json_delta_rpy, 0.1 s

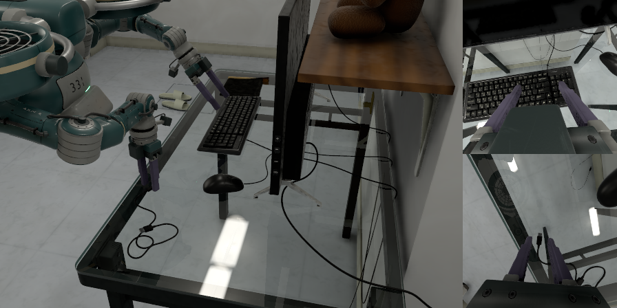R 281 13 21, 0 -1 -100, 90 -44 0, 32. L 388 348 121, 62 -4 -79, -6 -100 0, 80. Camera 720 -861 713, -20 82 -53, 97 24 -1

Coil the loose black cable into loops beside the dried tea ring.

{"right": {"position": {"x": 0.1, "y": -0.3, "z": -2.5}}}
